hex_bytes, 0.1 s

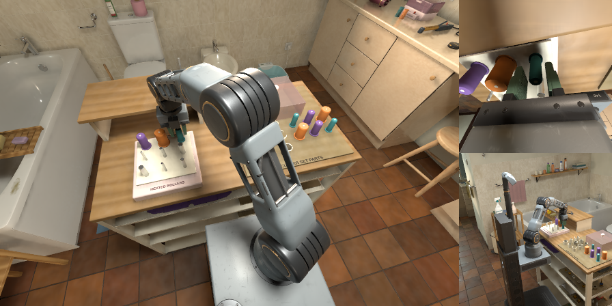R -187 521 466, 0 100 0, 97 0 24, 34. Base. Camera 620, 0 82 57, 100 0 0

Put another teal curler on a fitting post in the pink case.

7F884A715800800800A24800800800
